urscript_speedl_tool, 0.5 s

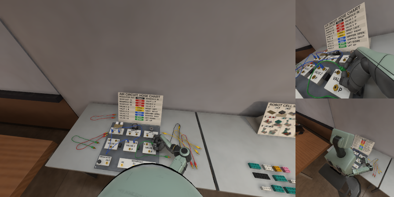R 35 834 338, -84 54 -4, -5 1 100, 1, tips 23 40 129, 25 68 131, 8 54 77, -13 51 68. Base. Head 3 44. Camera 889, 0 70 72, 100 0 0

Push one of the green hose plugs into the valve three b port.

speedl(in_tool([-0.009, 0.000, -0.005, 0.00, 0.00, 0.00]), a=5)
rq_move(255)
set_thumb([-0.002, -0.001, 0.002])
set_index([-0.001, 0.000, 0.000])
set_middle([0.000, 0.000, 0.000])
set_ring([0.000, 0.000, -0.002])
set_base([0.000, 0.000, 0.000])
set_head([0.00, 0.00])
